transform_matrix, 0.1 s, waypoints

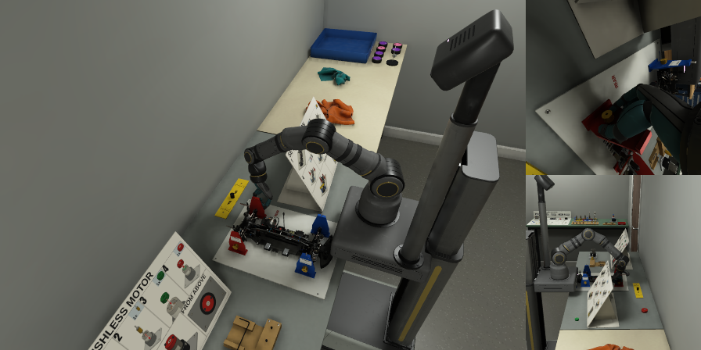R 496 64 48, 36 43 -83, -92 1 -40, 16, tips 13 19 104, 13 59 105, 5 36 62. Base. Camera 68 870 1066, 32 -66 -68, -92 -39 -6
matrix: 0.167 -0.917 0.363 0.496 -0.902 0.007 0.432 0.064 -0.399 -0.399 -0.826 0.048; gripper: 0.016; thumb: 0.013 0.019 0.104; index: 0.013 0.059 0.105; middle: 0.005 0.036 0.062
base: 0.000 0.000 0.000

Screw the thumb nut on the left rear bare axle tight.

matrix: 0.256 -0.798 0.546 0.494 -0.906 -0.001 0.422 0.063 -0.336 -0.603 -0.723 0.048; gripper: 0.005; thumb: 0.013 0.027 0.104; index: 0.014 0.050 0.106; middle: 0.005 0.037 0.062
base: 0.000 0.000 0.001
